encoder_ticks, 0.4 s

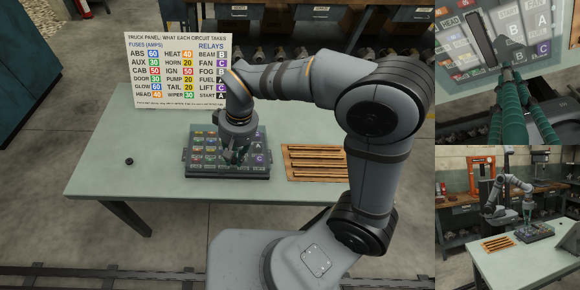R joints 55 -105 17 102 -20 72 4, 368 129 85, 0 -1 -100, 45 -90 1, 24. Torso joints 622. Base. Head 2 54. Camera 13 171 647, 59 2 -81, 3 -100 0
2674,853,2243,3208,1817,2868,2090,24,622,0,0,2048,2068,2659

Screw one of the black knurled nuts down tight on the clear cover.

2747,789,2277,3155,1808,2888,2655,15,621,0,0,2048,2066,2658
